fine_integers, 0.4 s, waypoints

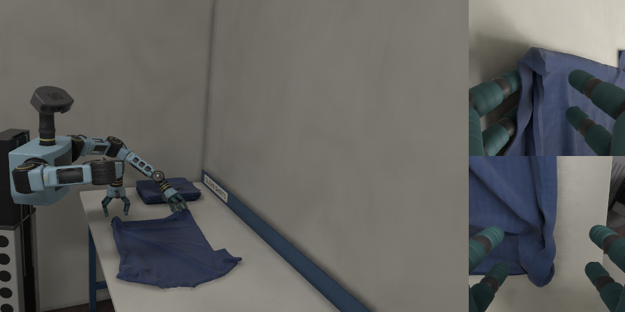R 320 91 921, 0 0 -100, -94 -34 0, 70, tips 18 -43 131, 19 43 131, -19 43 131, -19 -43 131. L 610 313 853, 65 -45 -61, 24 -65 72, 34, tips 19 25 131, 19 -25 131, -19 -25 131, -19 25 131. Base. Camera 764 -1712 1750, 5 96 -27, 100 -2 9
32018,9106,92111,25711,-18031,17,6999,1847,-4319,13131,1857,4300,13100,-1857,4333,13087,-1857,-4312,13099,61000,31250,85341,22490,6436,7250,3431,1862,2534,13105,1857,-2517,13084,-1857,-2534,13092,-1857,2546,13087,0,0,0

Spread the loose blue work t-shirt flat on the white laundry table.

32015,9099,92114,25710,-18033,22,7015,1848,-4316,13135,1857,4319,13095,-1857,4323,13094,-1857,-4381,13128,59633,33779,87070,22489,6420,7237,3395,1862,2540,13100,1857,-2495,13088,-1857,-2514,13098,-1857,2607,13067,2,-21,-3
